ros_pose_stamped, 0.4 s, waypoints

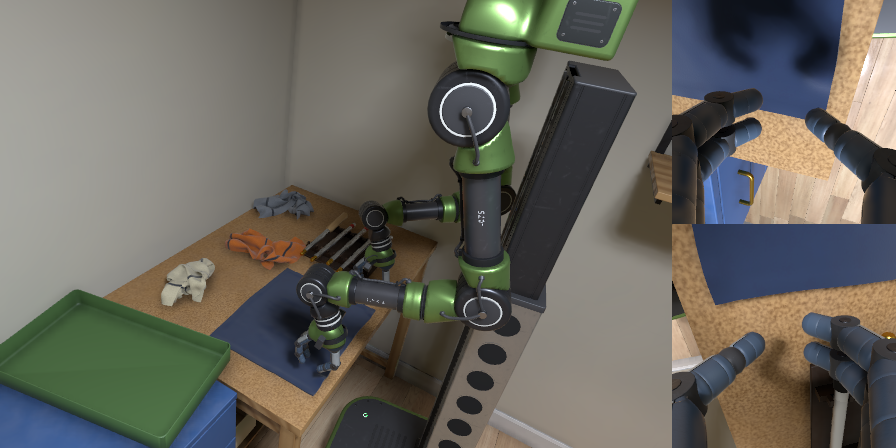R 245 -116 76, 20 -2 -98, 97 -14 20, 26, tips 0 -22 145, 12 21 146, -12 21 147. L 266 239 75, 23 -3 -97, -96 13 -23, 30, tips 0 24 146, 12 -23 146, -12 -23 146. Base. Camera 36 956 939, 25 -81 -52, -92 -37 13
right_pose: {position: {x: 0.2446, y: -0.1162, z: 0.0763}, orientation: {x: 0.751, y: 0.653, z: 0.067, w: 0.073}}
right_gripper: {position: 0.0262}
right_thumb: {thumb_x: 0.0000, thumb_y: -0.0222, thumb_z: 0.1451}
right_index: {index_x: 0.0115, index_y: 0.0210, index_z: 0.1464}
right_middle: {middle_x: -0.0115, middle_y: 0.0212, middle_z: 0.1466}
left_pose: {position: {x: 0.2664, y: 0.2386, z: 0.0754}, orientation: {x: -0.652, y: 0.749, z: -0.088, w: 0.076}}
left_gripper: {position: 0.0301}
left_thumb: {thumb_x: 0.0000, thumb_y: 0.0241, thumb_z: 0.1457}
left_index: {index_x: 0.0115, index_y: -0.0231, index_z: 0.1464}
left_middle: {middle_x: -0.0115, middle_y: -0.0232, middle_z: 0.1464}
base: {forward: 0.0000, left: 0.0000, turn_left: 0.000}

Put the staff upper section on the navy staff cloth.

right_pose: {position: {x: 0.3584, y: -0.2362, z: 0.0863}, orientation: {x: 0.752, y: 0.649, z: 0.076, w: 0.088}}
right_gripper: {position: 0.0267}
right_thumb: {thumb_x: 0.0000, thumb_y: -0.0222, thumb_z: 0.1453}
right_index: {index_x: 0.0115, index_y: 0.0214, index_z: 0.1465}
right_middle: {middle_x: -0.0115, middle_y: 0.0216, middle_z: 0.1467}
left_pose: {position: {x: 0.3310, y: 0.2633, z: 0.1051}, orientation: {x: -0.647, y: 0.744, z: -0.126, w: 0.109}}
left_gripper: {position: 0.0300}
left_thumb: {thumb_x: 0.0000, thumb_y: 0.0240, thumb_z: 0.1458}
left_index: {index_x: 0.0115, index_y: -0.0236, index_z: 0.1460}
left_middle: {middle_x: -0.0115, middle_y: -0.0238, middle_z: 0.1465}
base: {forward: 0.0002, left: 0.0000, turn_left: 0.000}
